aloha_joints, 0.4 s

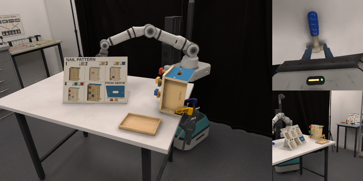R joints 121 59 50 -7 58 -63, -360 -655 68, -21 -15 -97, -79 -56 26, 40. Torso joints 385. Base. Camera 1005 -1365 570, -71 56 -43, 63 77 -4
[2.111, 1.032, 0.869, -0.123, 1.007, -1.108, 0.36, 0.385, 0.000, 0.000, 0.000]

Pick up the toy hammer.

[2.105, 1.031, 0.878, -0.123, 0.998, -1.109, 0.36, 0.385, 0.000, 0.000, 0.000]
